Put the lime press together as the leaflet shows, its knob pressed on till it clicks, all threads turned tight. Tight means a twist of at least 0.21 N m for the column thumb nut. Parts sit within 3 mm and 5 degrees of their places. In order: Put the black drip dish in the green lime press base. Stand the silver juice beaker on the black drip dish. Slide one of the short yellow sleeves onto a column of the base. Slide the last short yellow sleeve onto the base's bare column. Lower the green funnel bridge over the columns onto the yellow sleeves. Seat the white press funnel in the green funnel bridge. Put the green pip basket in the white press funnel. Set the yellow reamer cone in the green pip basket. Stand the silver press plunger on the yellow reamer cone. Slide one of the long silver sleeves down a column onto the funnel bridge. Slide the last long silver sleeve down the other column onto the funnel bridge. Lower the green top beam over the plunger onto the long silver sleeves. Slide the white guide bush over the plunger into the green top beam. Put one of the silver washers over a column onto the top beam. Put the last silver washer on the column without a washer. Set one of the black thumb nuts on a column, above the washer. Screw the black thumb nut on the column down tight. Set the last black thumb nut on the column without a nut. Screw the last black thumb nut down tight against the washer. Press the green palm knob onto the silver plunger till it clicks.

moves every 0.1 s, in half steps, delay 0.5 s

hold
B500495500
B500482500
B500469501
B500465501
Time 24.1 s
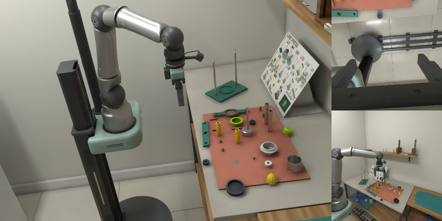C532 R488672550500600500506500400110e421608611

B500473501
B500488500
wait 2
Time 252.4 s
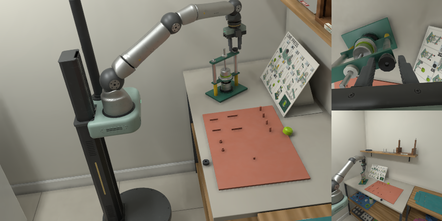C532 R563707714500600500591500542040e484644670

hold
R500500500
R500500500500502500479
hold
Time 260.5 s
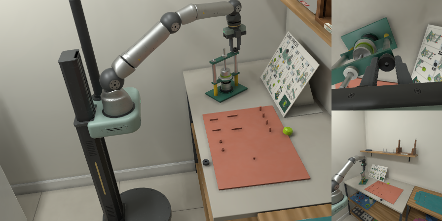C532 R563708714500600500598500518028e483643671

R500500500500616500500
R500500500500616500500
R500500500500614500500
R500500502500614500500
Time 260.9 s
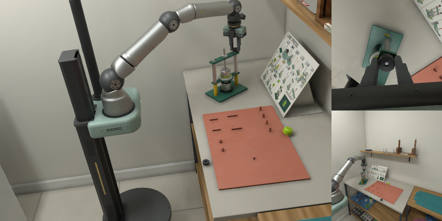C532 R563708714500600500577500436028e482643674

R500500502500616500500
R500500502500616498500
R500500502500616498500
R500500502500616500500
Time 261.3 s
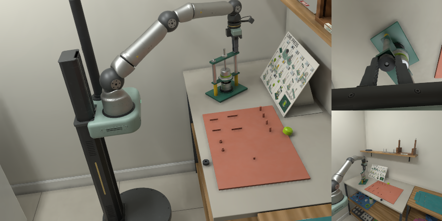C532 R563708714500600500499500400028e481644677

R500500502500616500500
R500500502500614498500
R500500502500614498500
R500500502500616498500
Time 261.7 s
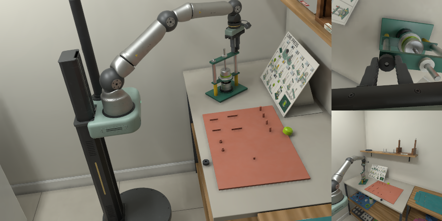C532 R563708714500600500423500437028e479644680

R500500502500608500500
R500500502500566500500
R500500502500522498500
hold
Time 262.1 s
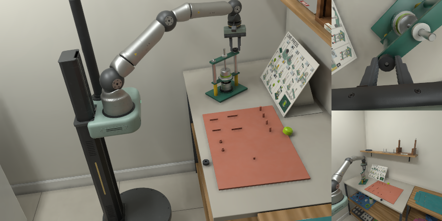C532 R563708714500600500402500520028e478645683

R500500502500500500500
hold
hold
R500500502500470500512
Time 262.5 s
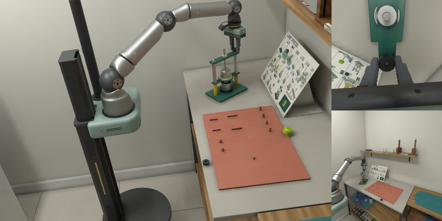C532 R563708714500600500439500579028e477646686

R500500502500440500500e500500500
R500500500498416500500
R500500498498398500500
R502498498500390500500
R500498500500390500500
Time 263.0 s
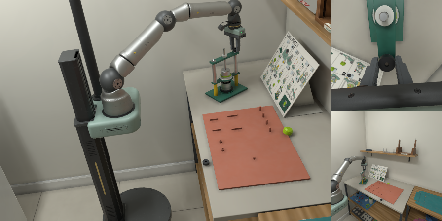C532 R563708714500600500441500581028e477646686

R500500500500390500500
R500502500500390500500
R500500500500390500500
R500500500500390500500
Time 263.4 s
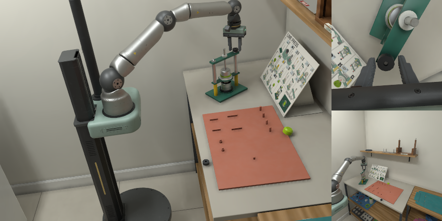C532 R563708714500600499406500533040e478646685

R500500498500390502500
R500500498500390502500
R500500500500390500500
R500500500500390500500
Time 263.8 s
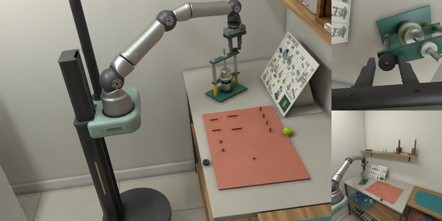C532 R563708714500600500412500452040e479644682

R500500500500390500500
R500500500500392500500
R500500500500390500500
R500500500500390500500
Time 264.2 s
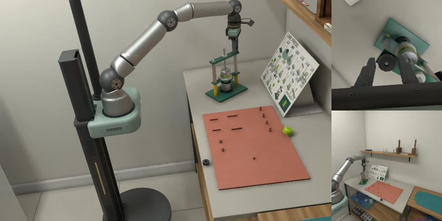C532 R563708714500600500478500403040e480644678

R500502500500390500500
R500500500500390500500
R500500500500390500500
R500500500500390500500
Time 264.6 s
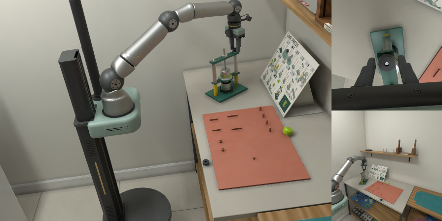C532 R563708714500600500557500418040e481643675

R500500500500390500500
R500500500500390500500
R500500500500390500500
R500500500500398500500
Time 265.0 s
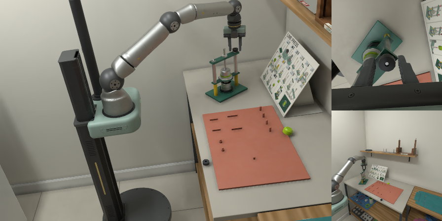C532 R563708714500600500599500488040e483644672

R502500500500438500500
R500500500500478500500
hold
hold
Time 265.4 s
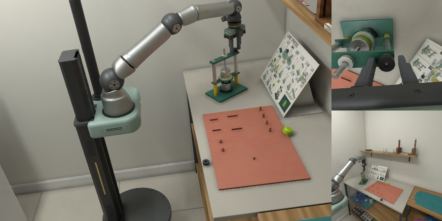C532 R563708714499600500575500566040e485644669

R500500500500502500480
hold
hold
hold
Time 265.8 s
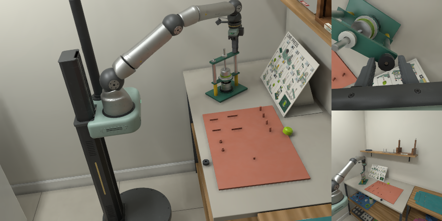C532 R563708714500600500535500594040e486645668

R500500500502506500500
R500500500500544500500
R500500500500586498500
R500500500500604498500
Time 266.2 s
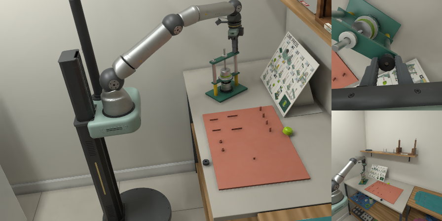C532 R563708714500600500535501594028e486645668

R500500500500606500500
R500500500500606500500
R498500500500606500490
R498500500500606500500
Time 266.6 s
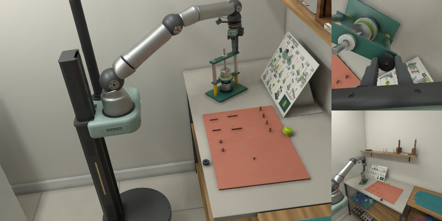C532 R563708714499600500548500588028e485645668

R498500500500604500500
R498500500500606500500
R498500500500606500500
R498500500500606500500
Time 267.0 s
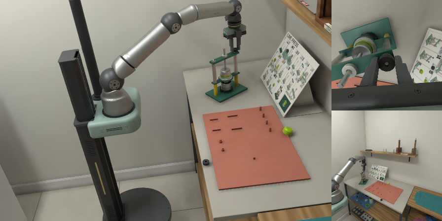C532 R563708714500600500596500526028e484644671

R498500500500606500500
R498500500500606500500
R498500500500606500500
R498500500500606500500
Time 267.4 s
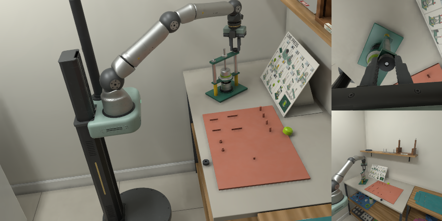C532 R563708714500600500586500449028e482643673

R498500500500606500500
R498500500500606500500e491504521
R498500500500606500500
R498500500500606500500
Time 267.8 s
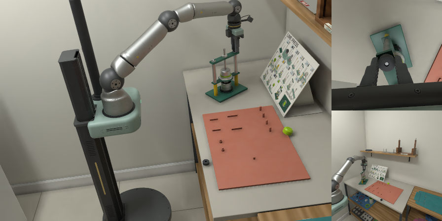C532 R563708714500600500522500402028e481643676

R498500500500604500500
R498500500500590500500
R498500500500576500500
R498500500500568500500
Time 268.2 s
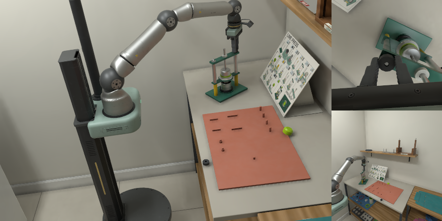C532 R563708714500600500444500417028e479644680

R498500500500564500500
R500500500500542500500
hold
hold
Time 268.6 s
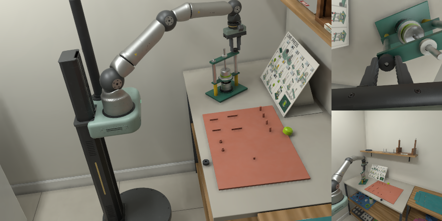C532 R563708714500600500403500477028e478644683

R498500500500502500523
hold
hold
hold
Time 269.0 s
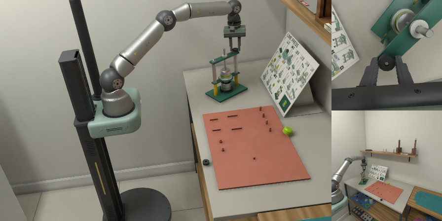C532 R563708714500600500402500519029e478645684

R500496498
R500472496500498500500
R499448492500496500500
R492442470500492500500
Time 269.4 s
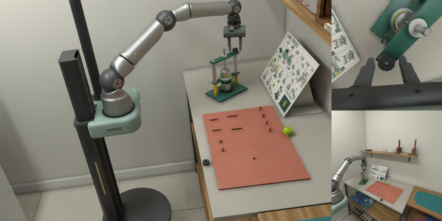C532 R563708714500600500402500520052e478645684

R484454445500488500500
R476474411500482500500
R468494386500476500500
R463510374500472502500
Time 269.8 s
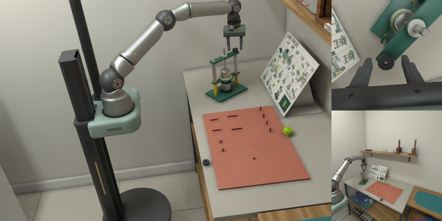C532 R563706713500600500402500519052e477644684

R463520372498470502500
R463530376498468500500
R460536376500466500500
R458540379500464500500
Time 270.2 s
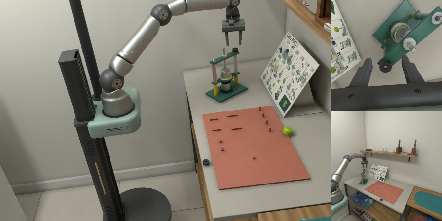C532 R560696702501600500401501510052e472633678

R458544381498462500500
R458546383498460500500
R456548385500458502500
R456552385500458502500
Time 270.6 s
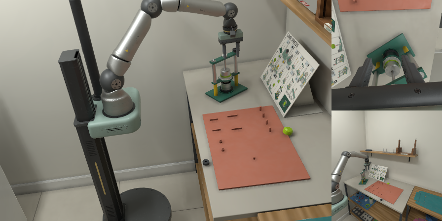C532 R552700674500600500401500487052e464620666

R454552387498460500500
R454552385498460500500
R454552385500460500500
R454552385500462500500
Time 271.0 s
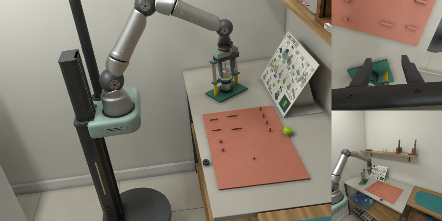C532 R542710648501600500409500459052e460614654

R454552387500462500500
R454552387500464500500
R454550385500466500500
R452550385498468500500
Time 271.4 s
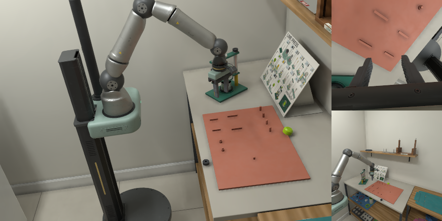C532 R532722622500600500426500433052e460612643

R454550387498470500500
R454550389500472500500
R457546393500476500500
R464536414498484500500e504526446
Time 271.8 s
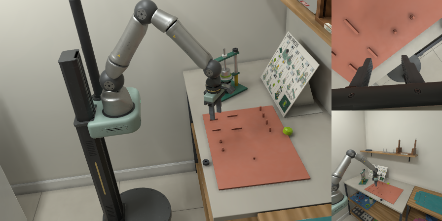C532 R522733597500600500448500415052e462615629

R476526441498490500500e504520464
R488514471e503512480
Re502504494
R500498500
